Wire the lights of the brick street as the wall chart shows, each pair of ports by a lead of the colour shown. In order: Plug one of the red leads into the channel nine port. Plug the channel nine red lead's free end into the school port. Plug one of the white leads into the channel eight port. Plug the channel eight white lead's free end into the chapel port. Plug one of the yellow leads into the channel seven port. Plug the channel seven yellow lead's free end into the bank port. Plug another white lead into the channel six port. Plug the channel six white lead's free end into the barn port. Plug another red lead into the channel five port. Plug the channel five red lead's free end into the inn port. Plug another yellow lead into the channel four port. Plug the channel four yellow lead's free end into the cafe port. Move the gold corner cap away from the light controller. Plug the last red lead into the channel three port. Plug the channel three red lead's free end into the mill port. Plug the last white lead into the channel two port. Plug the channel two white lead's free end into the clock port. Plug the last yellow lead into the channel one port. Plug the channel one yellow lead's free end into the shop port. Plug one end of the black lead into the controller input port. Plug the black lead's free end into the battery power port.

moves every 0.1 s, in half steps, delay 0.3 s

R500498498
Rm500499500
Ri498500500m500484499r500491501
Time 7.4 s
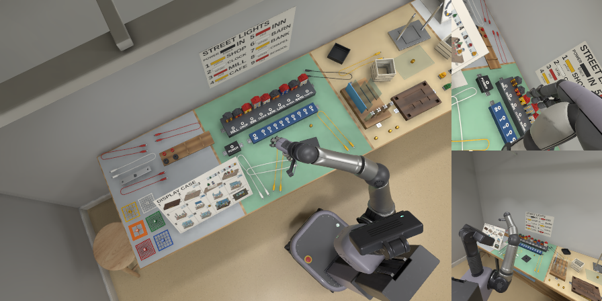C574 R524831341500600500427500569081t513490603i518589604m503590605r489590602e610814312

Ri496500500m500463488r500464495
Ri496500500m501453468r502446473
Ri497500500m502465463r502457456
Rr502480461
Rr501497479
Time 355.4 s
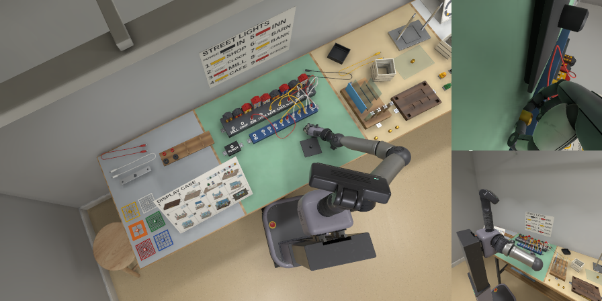C574 R571923402492560579400499491008t515524590i515551591m505538553r491536548e648850338

Rt500494500i500501500m500500505
Rt500496500i500499500m500500504r500499503
hold
Rt502499501m500500502
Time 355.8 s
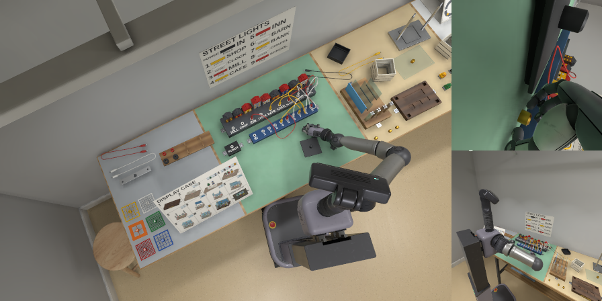C574 R571923402492560579400499491020t514517590i514561591m505537558r491534552e648850338

Rt501503500r500500501
Rt501504500
Rt501503500
Rt500504499i500495499m500500499r500500499
Rt501507499i501492498m500500497r500500497
Rt501509498i501491497
R498496500t501500500i500504501m500500501r500500501
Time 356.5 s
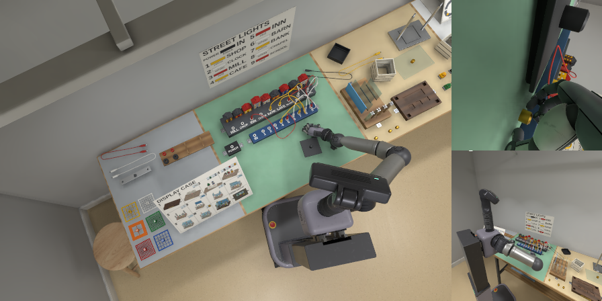C574 R572923402492560579400499491020t513517590i514560591m505537562r491534555e648850338

R498492498t500496501i499507502
R498482498
R498468498496500500500t500498501m500500501
R498452496490500500500
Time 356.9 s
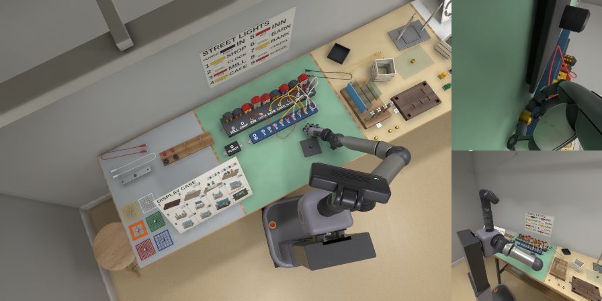C574 R571923402492560579400499491009t514524589i515553589m505537560r491534553e648851338

R496436490480500497500
R497424486470498497500
R499420482464498496500
R501420480462500496500
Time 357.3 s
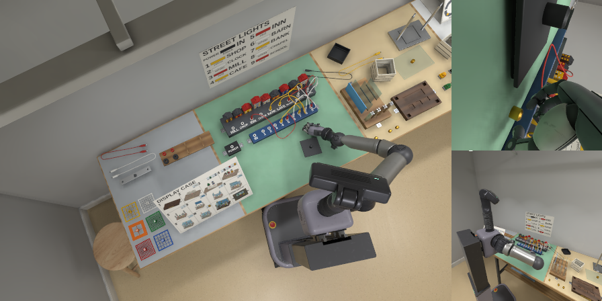C574 R571919402492562578400499491017t514519590i514560591m505537562r491534555e649846339

R503426482464502496500
R505438486468502497500
R504456492478502497500
hold
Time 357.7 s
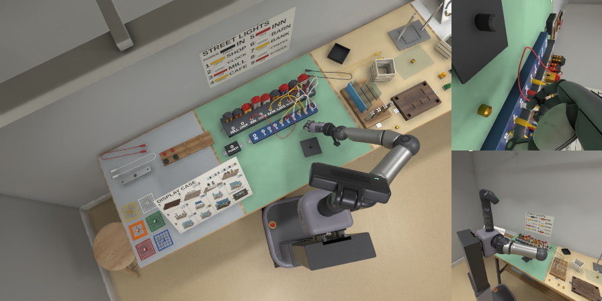C574 R571907399492575566401499490017t514519590i514560591m505537562r491534555e648827345

hold
hold
R498498498498500500500
R498498498
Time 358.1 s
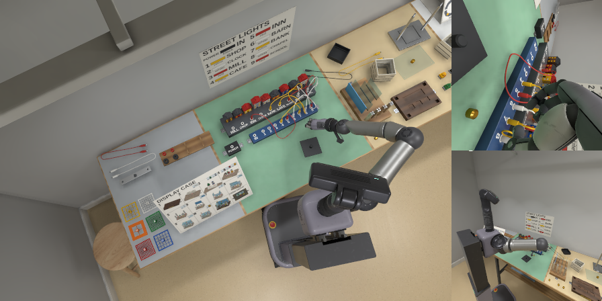C574 R572899397494583555400499491017t514519590i514560591m505537562r491534555e644812347

hold
R498496500
R498486500
R498468500
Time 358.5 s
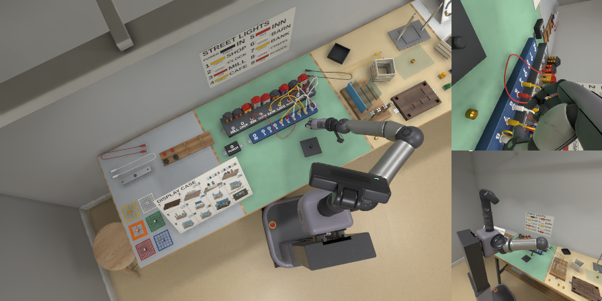C574 R572899397494584554400499491017t514519590i514560591m505537562r491534555e644811347

R498438498
R498408498
R498378498
R498358498
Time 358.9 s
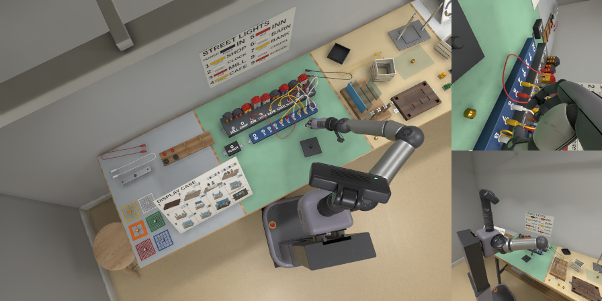C574 R572897397494584554400499491017t514519590i514560591m505537562r491534555e643810346

R498348498e463372434
R498346498e455378426
R498354498e453392424
R498370500
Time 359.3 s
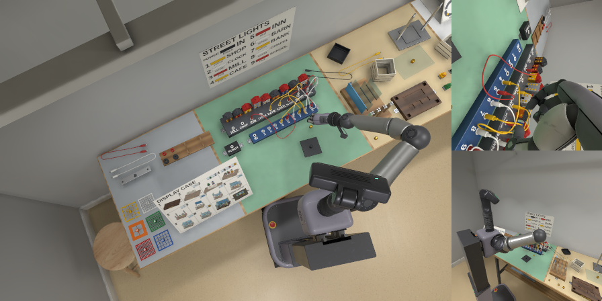C574 R572879397494584554400499491017t514519590i514560591m505537562r491534555e641794341

R500400500
R498430500
R498460500
R498480500
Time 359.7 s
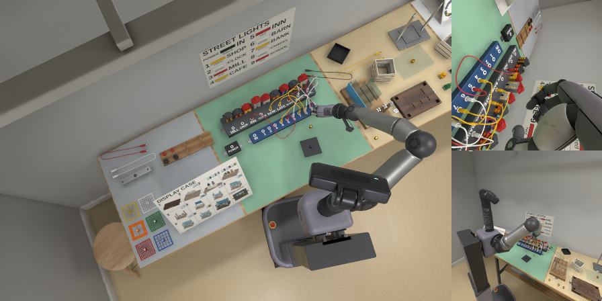C574 R572855397494584554400499491017t514519590i514560591m505537562r491534555e634776329

hold
hold
hold
hold
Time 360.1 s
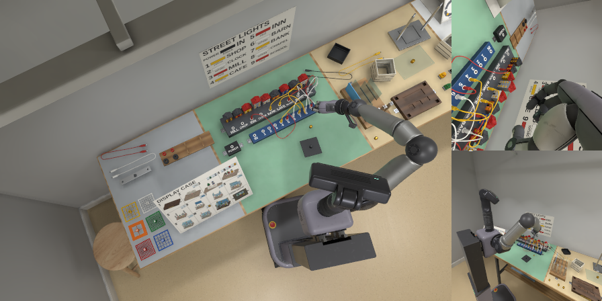C574 R572846397494584554400499491017t514519590i514560591m505537562r491534555e631771324

B498504506
B493510516
B488517528
B484524539
B480530548
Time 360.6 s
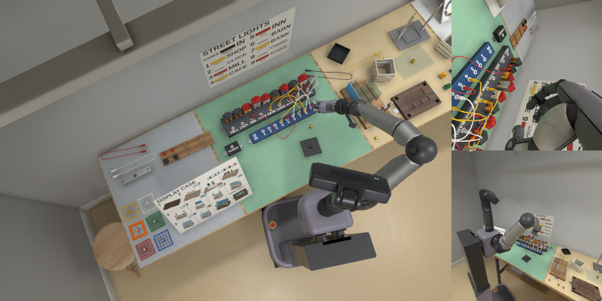C574 R571846397494584554400499490017t514519590i514560591m505537562r491534555e630771324

B476535557
B472539565
B469542571
B467544575
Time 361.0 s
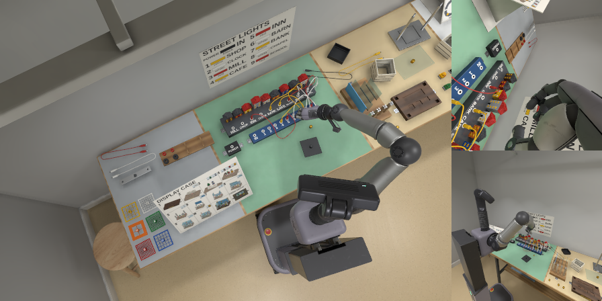C574 R548846388488584553402499479017t514519590i514560591m505537562r491534555e616770322

B466545577
B466546577
B467546576
B468544574
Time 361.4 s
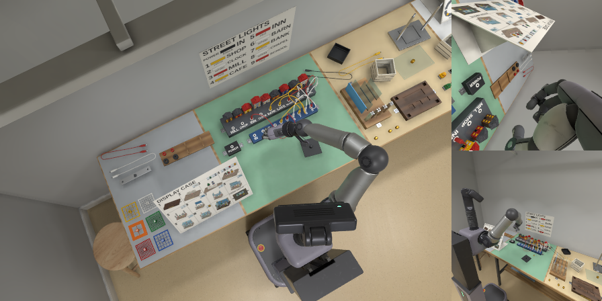C574 R510846365477584549409499459017t514519590i514560591m505537562r491534555e589770315

B470541569
B473537563
B477533555
B481527546
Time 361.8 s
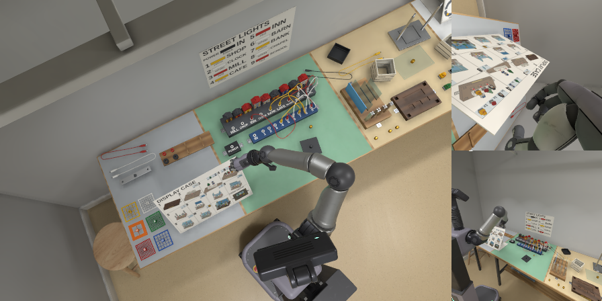C574 R473846331467584543420499439017t514519590i514560591m505537562r491534555e563771301

B485521536
B490515525
B495508513
B501503503
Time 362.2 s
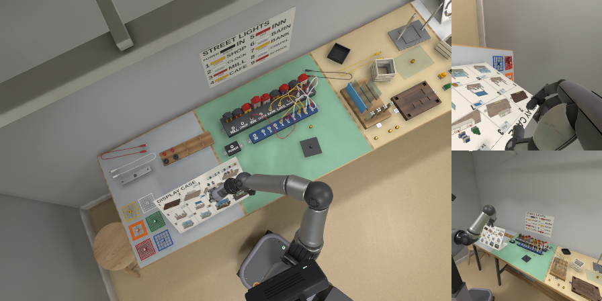C574 R454846304461584537431499428017t514519590i514560591m505537562r491534555e546771287

B509501500
B519503499
B528505500
B537506500
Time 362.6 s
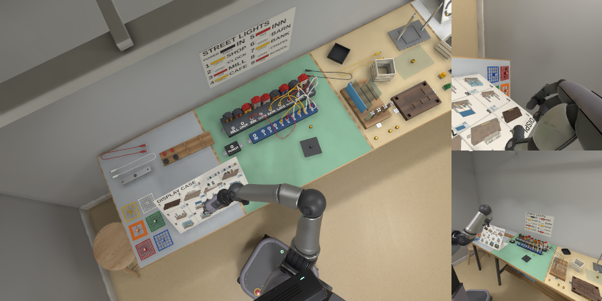C574 R448846292458584535436500424017t514519590i514560591m505537562r491534555e541771282

B545507500
B552509500
B557510500
B562511500
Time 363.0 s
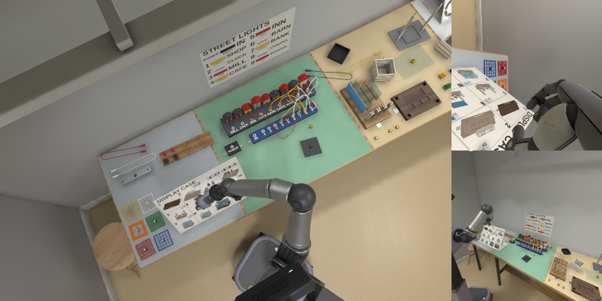C574 R438846297458584535435499424017t514519590i514560591m505537562r491534555e531771287

B565511500
B567512501
B567512501
B566511500
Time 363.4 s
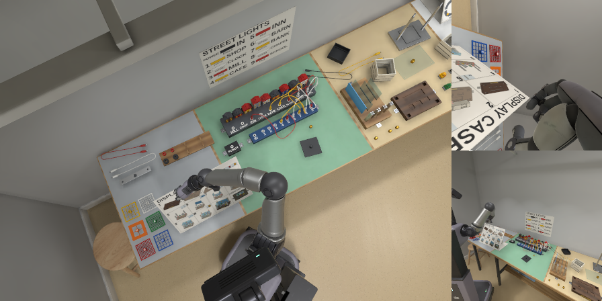C574 R415846307458584535435499424017t514519590i514560591m505537562r491534555e508771297

B563510500
B560510500
B554509500
B547508500
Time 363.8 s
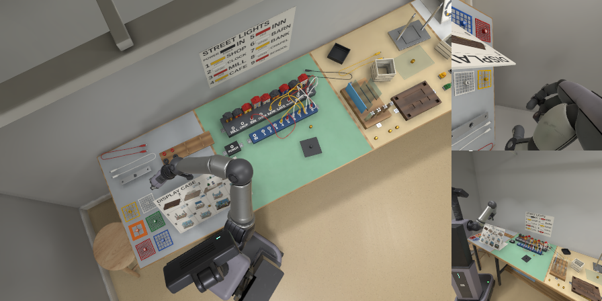C574 R387846319458584535436499424017t514519590i514560591m505537562r491534555e481771309

B540507500
B532506500
B522504500
B513502500
